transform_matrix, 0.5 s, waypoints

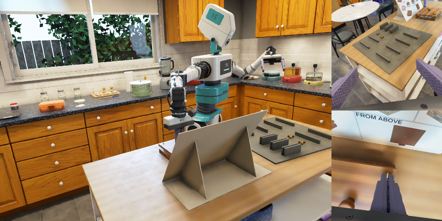R 255 -804 78, 0 -1 -100, -41 -91 1, 2. L 404 280 313, 27 -82 -50, -95 -30 -3, 128. Base. Camera 771 -1575 535, -58 77 -28, 81 59 -6
right matrix: 0.912 -0.411 -0.003 0.255 -0.411 -0.912 -0.007 -0.804 0.000 0.007 -1.000 0.078; gripper: 0.002
left matrix: 0.127 -0.953 0.275 0.404 -0.487 -0.302 -0.820 0.280 0.864 -0.029 -0.502 0.313; gripper: 0.128
base: 0.000 0.000 0.000

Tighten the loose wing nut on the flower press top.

right matrix: 0.956 -0.293 -0.003 0.256 -0.293 -0.956 -0.006 -0.804 -0.002 0.006 -1.000 0.077; gripper: 0.040
